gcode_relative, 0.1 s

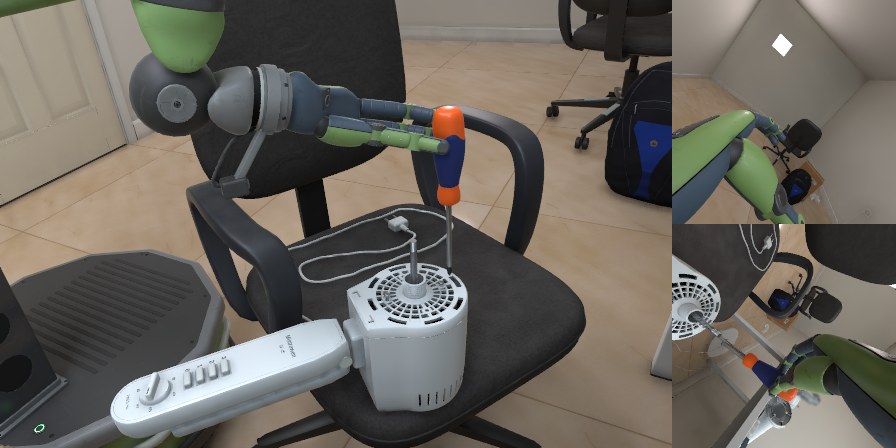R 42 -798 778, 18 -97 -14, 95 21 -25, 20, tips 27 49 145, 24 87 145, 6 82 147. L 532 -86 1015, 38 -88 -27, -92 -36 -12, 118, tips 15 27 141, 23 -110 144, 6 -110 144. Camera -432 -980 987, 72 47 -52, 50 -86 -10

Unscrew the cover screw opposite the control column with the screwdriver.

T1 G91 G1 X1.8 Y2.5 Z0.1 A-0.1 B0.1 C-7.9 S5.6
